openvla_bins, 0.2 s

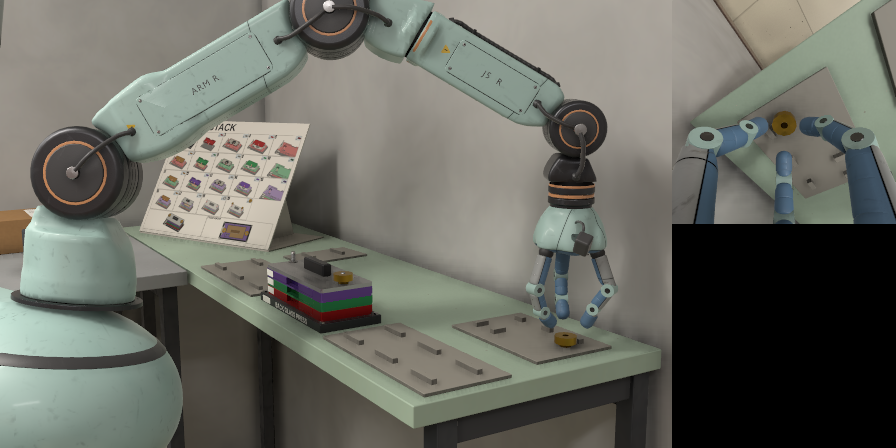R 311 122 1149, 1 98 17, -82 -9 57, 38, tips 0 -27 147, 23 13 147, -23 13 146. Base. Camera 374, -2 -98 -17

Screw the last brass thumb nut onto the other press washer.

127 131 128 128 125 128 68 128 128 128 128 128 128 128 128 128 128 128 128
